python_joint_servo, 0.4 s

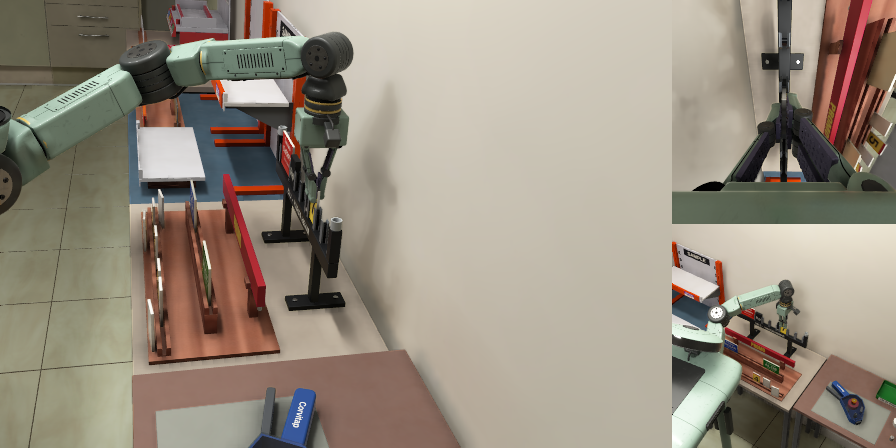R joints -29 111 81 76 72 103 47, 781 -119 1017, 0 0 -100, -99 14 0, 4. Torso joints 618. Base. Camera 317 -1165 1530, 39 80 -45, 91 -39 9
arm.servo_j([-0.503, 1.933, 1.408, 1.330, 1.253, 1.802, 0.815])
arm.gripper.move(0.004)
torso.move(0.618)
base.move(0.000, 0.000, 0.000)

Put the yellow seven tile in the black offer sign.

arm.servo_j([-0.503, 1.932, 1.409, 1.329, 1.254, 1.801, 0.817])
arm.gripper.move(0.022)
